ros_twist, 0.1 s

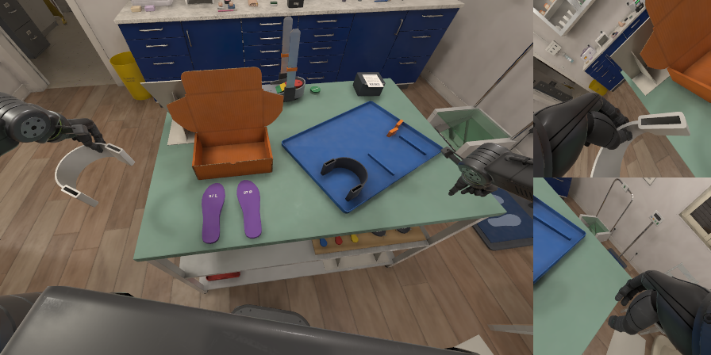R 538 -504 137, 0 0 -100, 42 -91 0, 24, tips 13 21 105, 20 57 106, 5 58 105, -9 34 55, -18 33 50. L 466 516 250, 0 0 -100, -95 -31 0, 0, tips 13 -33 104, 20 -42 105, 6 -43 105, -8 -36 47, -19 -35 42. Base. Head 8 54. Camera 128 11 671, 58 8 -81, 14 -99 0

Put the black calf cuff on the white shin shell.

right_twist: {linear: {x: -0.005, y: 0.006, z: 0.005}, angular: {x: -0.02, y: 0.00, z: 0.00}}
right_gripper: {position: 0.024}
right_thumb: {thumb_x: 0.000, thumb_y: 0.000, thumb_z: 0.000}
right_index: {index_x: 0.000, index_y: 0.000, index_z: 0.000}
right_middle: {middle_x: 0.000, middle_y: 0.000, middle_z: 0.000}
right_ring: {ring_x: 0.000, ring_y: 0.000, ring_z: 0.000}
right_little: {little_x: 0.000, little_y: 0.000, little_z: 0.000}
left_twist: {linear: {x: -0.003, y: 0.003, z: 0.000}, angular: {x: 0.00, y: 0.00, z: 0.00}}
left_gripper: {position: 0.000}
left_thumb: {thumb_x: 0.000, thumb_y: 0.000, thumb_z: 0.000}
left_index: {index_x: 0.000, index_y: 0.000, index_z: 0.000}
left_middle: {middle_x: 0.000, middle_y: 0.000, middle_z: 0.000}
left_ring: {ring_x: 0.000, ring_y: 0.000, ring_z: 0.000}
left_little: {little_x: 0.000, little_y: 0.000, little_z: 0.000}
cmd_vel: {linear: {x: 0.065, y: 0.167}, angular: {z: 0.52}}
head: {pan: 0.00, tilt: 0.00}
